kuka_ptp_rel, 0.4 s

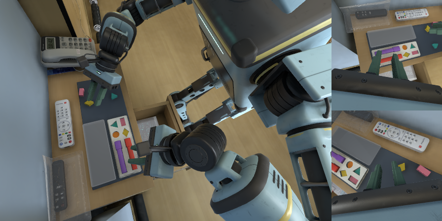R joints 83 23 -60 111 -143 75 31, 553 1 188, 52 43 -74, 64 -77 0, 25. L joints 114 76 -82 141 -120 62 47, 467 245 267, 59 -27 -76, -42 -91 0, 25. Torso joints 325. Base. Camera 478 340 721, -26 -39 -88, -94 32 14

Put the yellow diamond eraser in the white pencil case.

R: PTP_REL {A1 -0.30, A2 0.96, A3 1.38, A4 0.23, A5 -2.70, A6 3.82, A7 5.19}
